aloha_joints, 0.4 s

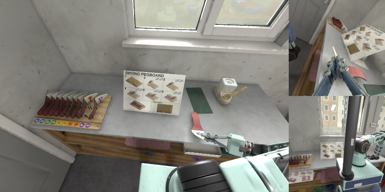R joints 74 74 10 91 33 81 -36, 316 -188 68, 32 91 -28, 64 1 76, 3. Torso joints 408. Base. Head 6 49. Camera -2 143 761, 66 7 -75, 10 -99 0
[1.287, 1.291, 0.169, 1.586, 0.584, 1.411, -0.627, 0.02, 0.408, 0.000, 0.000, 0.000, 0.101, 0.852]

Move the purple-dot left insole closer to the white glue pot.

[1.288, 1.292, 0.169, 1.584, 0.583, 1.413, -0.627, 0.00, 0.408, 0.000, -0.040, 0.000, 0.098, 0.850]
